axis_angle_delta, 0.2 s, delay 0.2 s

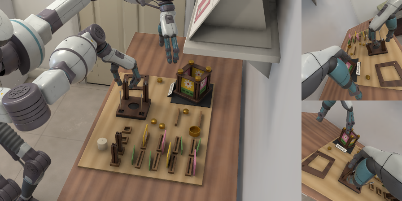R 580 292 111, 1 3 -100, 93 37 2, 28, tips 21 34 153, 34 82 155, 9 82 155. L 653 514 166, 0 -2 -100, -72 70 -1, 119, tips 21 14 152, 30 -130 154, 6 -130 154. Base. Camera 1351 -858 1114, -39 68 -62, 87 49 0

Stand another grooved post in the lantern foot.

right position: 1.5 -2.9 5.4; rotation: -0.29 0.58 -0.76 0.7; gripper: 3.2; thumb: 0.0 -0.2 0.0; index: 0.0 0.2 0.0; middle: 0.0 0.2 0.0
left position: 0.0 0.0 0.0
base: 0.0 0.0 0.0
